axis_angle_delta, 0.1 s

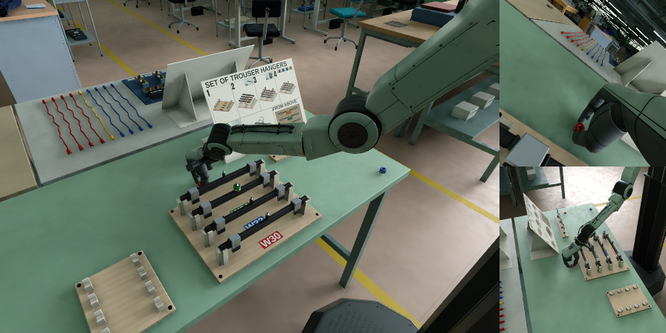R 733 85 20, 0 0 -100, 95 -32 0, 7, tips 20 36 149, 22 70 150, 8 53 82, -14 49 73. Base. Camera 177 621 709, 43 -64 -63, -82 -57 2

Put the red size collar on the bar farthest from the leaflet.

position: 0.0 0.0 1.3; gripper: 0.0; thumb: 0.1 0.9 -0.2; index: 0.2 -1.0 -0.3; middle: 0.0 0.0 -0.3; ring: 0.0 0.1 -0.2
base: 0.0 0.0 0.0
